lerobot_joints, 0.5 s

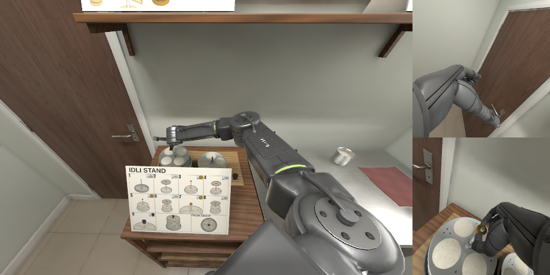R joints 82 34 -104 75 44 -55 105, 679 -210 1076, 19 20 -96, 80 -59 4, 8, tips 14 24 91, 15 52 92, 6 38 53, -9 35 47, -18 35 42. L joints 134 56 -94 130 59 -81 152, 497 148 1523, 73 -56 -39, -62 -78 -3, 81, tips 13 10 103, 18 -89 104, 3 -89 105, -11 -90 102, -24 -88 86. Torso joints 925. Base. Head -35 40. Camera 124 -49 1605, 62 -44 -65, -58 -82 0
{"right_j1.pos": 81.7, "right_j2.pos": 34.3, "right_j3.pos": -103.9, "right_j4.pos": 75.4, "right_j5.pos": 43.5, "right_j6.pos": -55.5, "right_j7.pos": 104.9, "right_grip.pos": 10, "right_thumb_x.pos": 14.4, "right_thumb_y.pos": 24.3, "right_thumb_z.pos": 90.5, "right_index_x.pos": 14.8, "right_index_y.pos": 52.0, "right_index_z.pos": 91.7, "right_middle_x.pos": 5.5, "right_middle_y.pos": 37.7, "right_middle_z.pos": 53.0, "right_ring_x.pos": -8.8, "right_ring_y.pos": 35.5, "right_ring_z.pos": 47.0, "right_little_x.pos": -18.3, "right_little_y.pos": 35.2, "right_little_z.pos": 42.4, "left_j1.pos": 133.9, "left_j2.pos": 55.8, "left_j3.pos": -94.3, "left_j4.pos": 130.5, "left_j5.pos": 58.5, "left_j6.pos": -80.9, "left_j7.pos": 152.5, "left_grip.pos": 100, "left_thumb_x.pos": 12.6, "left_thumb_y.pos": 10.3, "left_thumb_z.pos": 103.3, "left_index_x.pos": 17.8, "left_index_y.pos": -89.0, "left_index_z.pos": 104.3, "left_middle_x.pos": 3.3, "left_middle_y.pos": -89.5, "left_middle_z.pos": 105.3, "left_ring_x.pos": -10.6, "left_ring_y.pos": -90.1, "left_ring_z.pos": 102.1, "left_little_x.pos": -23.7, "left_little_y.pos": -87.9, "left_little_z.pos": 85.7, "t1.pos": 925.2, "forward.pos": 0.0, "left.pos": 0.0, "turn_left.pos": 0.0, "pan.pos": -35.3, "tilt.pos": 40.2}

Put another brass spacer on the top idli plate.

{"right_j1.pos": 75.3, "right_j2.pos": 30.3, "right_j3.pos": -106.1, "right_j4.pos": 67.4, "right_j5.pos": 38.2, "right_j6.pos": -48.7, "right_j7.pos": 109.5, "right_grip.pos": 0, "right_thumb_x.pos": 15.3, "right_thumb_y.pos": 30.6, "right_thumb_z.pos": 87.3, "right_index_x.pos": 15.9, "right_index_y.pos": 45.0, "right_index_z.pos": 88.3, "right_middle_x.pos": 5.5, "right_middle_y.pos": 37.7, "right_middle_z.pos": 52.9, "right_ring_x.pos": -9.0, "right_ring_y.pos": 35.7, "right_ring_z.pos": 46.9, "right_little_x.pos": -17.9, "right_little_y.pos": 35.2, "right_little_z.pos": 42.2, "left_j1.pos": 133.9, "left_j2.pos": 55.8, "left_j3.pos": -94.3, "left_j4.pos": 130.5, "left_j5.pos": 58.5, "left_j6.pos": -80.8, "left_j7.pos": 152.5, "left_grip.pos": 100, "left_thumb_x.pos": 12.6, "left_thumb_y.pos": 10.3, "left_thumb_z.pos": 103.3, "left_index_x.pos": 17.8, "left_index_y.pos": -89.0, "left_index_z.pos": 104.3, "left_middle_x.pos": 3.3, "left_middle_y.pos": -89.5, "left_middle_z.pos": 105.3, "left_ring_x.pos": -10.6, "left_ring_y.pos": -90.1, "left_ring_z.pos": 102.1, "left_little_x.pos": -23.7, "left_little_y.pos": -87.9, "left_little_z.pos": 85.7, "t1.pos": 925.5, "forward.pos": 0.0, "left.pos": -0.1, "turn_left.pos": 0.0, "pan.pos": -35.2, "tilt.pos": 40.2}
